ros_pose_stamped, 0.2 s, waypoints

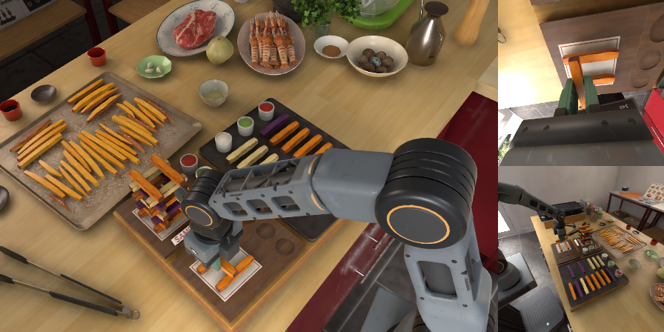R 467 39 124, 0 0 -100, -21 -98 0, 14. Camera 196 384 930, 31 -54 -78, -87 -49 -1
pose: {position: {x: 0.4673, y: 0.0394, z: 0.1238}, orientation: {x: -0.995, y: 0.104, z: 0.002, w: 0.001}}
gripper: {position: 0.0144}

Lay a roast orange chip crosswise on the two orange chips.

pose: {position: {x: 0.4668, y: 0.0483, z: 0.1178}, orientation: {x: -0.992, y: 0.125, z: -0.001, w: 0.005}}
gripper: {position: 0.0124}
